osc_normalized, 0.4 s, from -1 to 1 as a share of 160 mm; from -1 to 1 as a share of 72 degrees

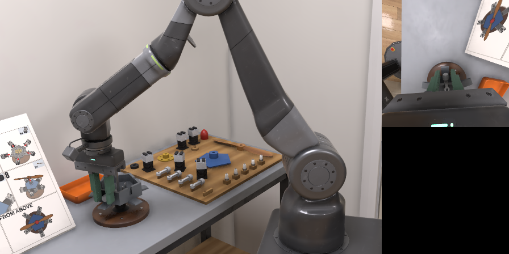R 534 83 896, 1 1 -100, 99 -11 0, 26. Base. Camera -26 988 1424, 32 -89 -33, -94 -32 -6

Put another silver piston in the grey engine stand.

[-0.059, -0.086, 0.443, -0.002, 0.001, -0.016, 0.48, 0.000, 0.000, 0.000]
